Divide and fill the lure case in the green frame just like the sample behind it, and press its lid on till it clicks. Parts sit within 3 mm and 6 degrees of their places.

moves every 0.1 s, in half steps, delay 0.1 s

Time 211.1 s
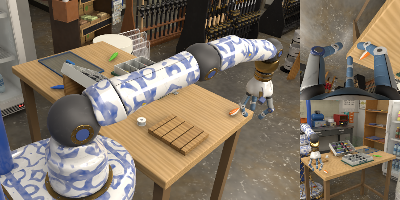C532 R604643476506600506428500569043t500470646i525515646m474514647e537571423

hold
R483494520
R466490542
R451492562
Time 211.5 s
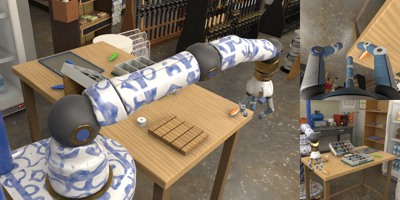C532 R601642480506600506428500569043t500470646i525515646m474514647e535570425

R446498567
R454504556
R469508538
R485506518
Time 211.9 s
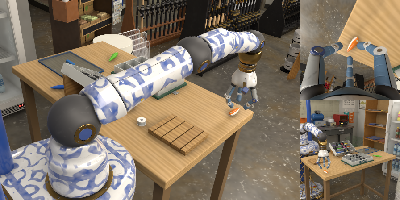C532 R592642492506600506428500569043t500470646i525515646m474514647e531570431

hold
R500500500
hold
hold
R502506498
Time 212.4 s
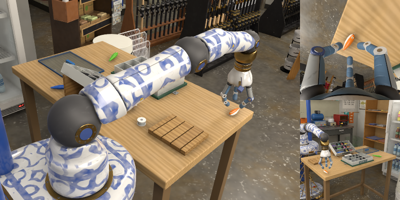C532 R591643492506600506428500569043t500470646i525515646m474514647e530571431

R502514498500502500500
R502524498
R500528498
R500528498
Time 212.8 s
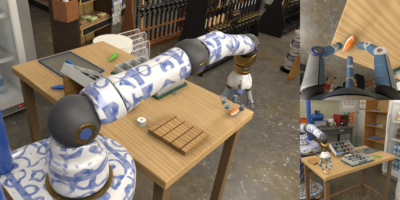C532 R592647492506600506428500570043t500470646i525515646m474514647e531573431

R500526498
R500518500
R502510500
hold
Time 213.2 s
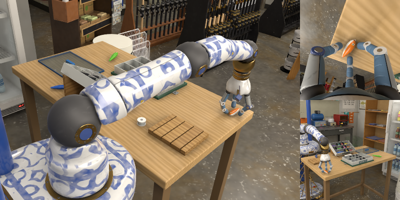C532 R592652492506600506428500570043t500470646i525515646m474514647e531575432

R500500500
hold
hold
Rt500502500i498499500m503499500
Rt500504500i496498500m505497500
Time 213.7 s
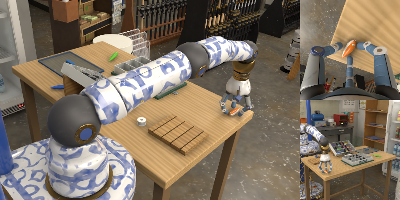C532 R592652492506600506428500570042t500471646i525514646m475514647e531575432

Rt500504500
Rt500504500i496498500m505497500
Rt500504500i496498500m505497500
Rt500504500i496498500m505497500
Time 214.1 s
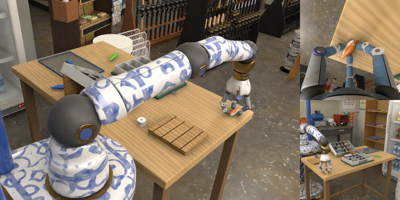C532 R592652492506600506428500570031t500476646i520512647m481511647e531575432

Rt500504500i496497500m505497500
Rt500504500i496497500m505497499
Rt500501500i499499500m502499499
Rt500504498i495497497m505497497
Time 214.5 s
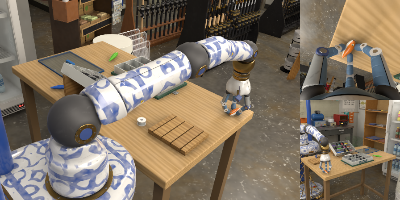C532 R592651492506600506428500570024t500478647i518511647m485509647e531575432

Rt500507496i491494495m509494495
Rt500508496i491494495
Rt500508497i494495497
Ri497495498m504494497
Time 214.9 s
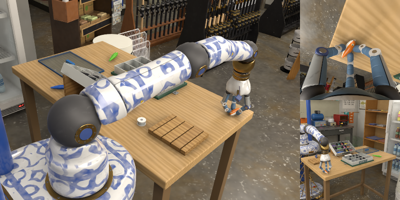C532 R592651492506600506428500570018t500479646i513509645m489508645e531575432

Rt500508497m503494498
hold
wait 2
R500496500i498494499m502493498
R500484500
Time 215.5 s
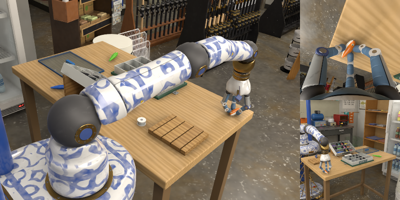C532 R592651492506600506428500570018t500479646i513509645m489508645e531575432

R496470501500498500500
R475466507500484500500
R451468516500466500500
R433478521498448500500
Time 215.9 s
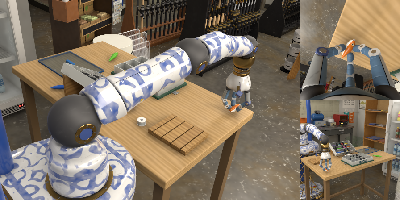C532 R588646493506600506423500564018t500479646i513509646m488508646e530566430

R422492524498438502500i499494498m501492498
R422498526500434502500
R424498524500432500500
R422500524500432500500
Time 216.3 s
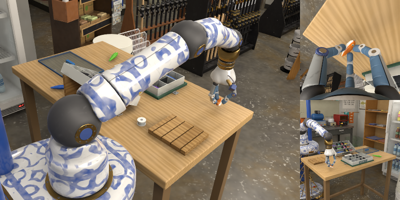C532 R573644498502600507403500523018t500479646i514509646m488506646e526557430

R422504526502434502500
R430514523502444502500
R445528519502458500500
R468532512502476500500
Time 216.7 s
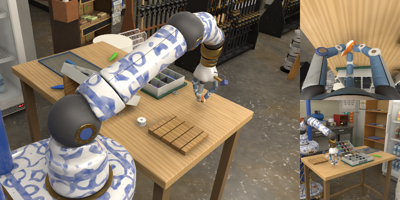C532 R557646503498600508402500479018t500479646i514509646m488506646e524555430

R490530503
R500518500
R500506500
hold
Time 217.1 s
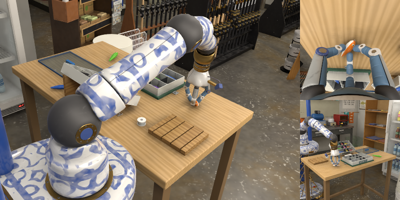C532 R554651504498600509404500472018t500479646i514509646m488506646e525556431

hold
Rt500504499i499497499m501497499
Rt500499500i499500500m500499500
Ri501500500m499500500
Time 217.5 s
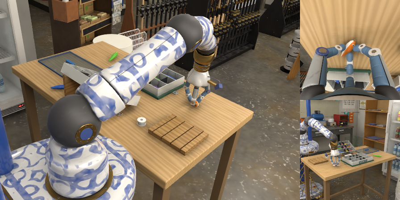C532 R554651504498600509404500472019t500478646i514509646m488507646e525556431

Rt500499500i502501500m498501500
Rt500498500i503501500m497502500
Rt500497500i503502500m496502500
Rt500491500i509505501m488507501
